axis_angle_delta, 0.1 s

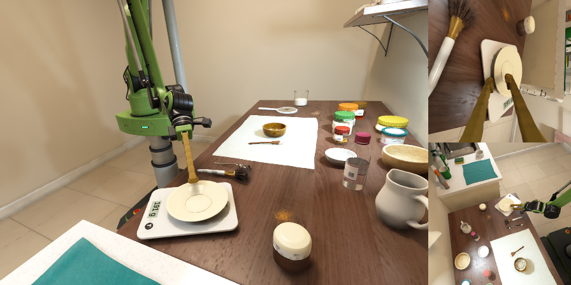R 515 575 48, 60 47 -64, 50 40 77, 26. Camera 900 858 357, -81 -43 -40, -43 90 -10

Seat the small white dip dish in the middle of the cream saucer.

position: -1.5 -1.1 0.5
